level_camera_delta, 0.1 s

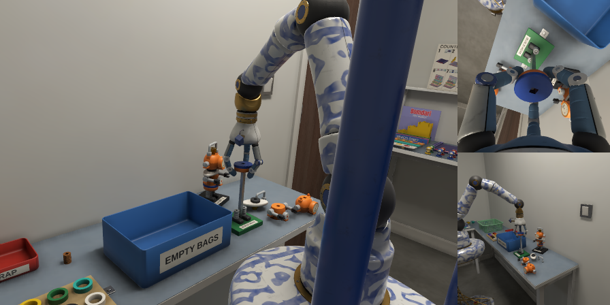R 62 329 935, 0 100 0, -73 0 69, 38, tips 0 -28 147, 23 13 146, -23 13 146. Base. Camera 1305, 2 28 96, 100 -6 0

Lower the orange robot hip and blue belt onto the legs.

R500508500500503500499t500501500i499500499m500499501 B500500500
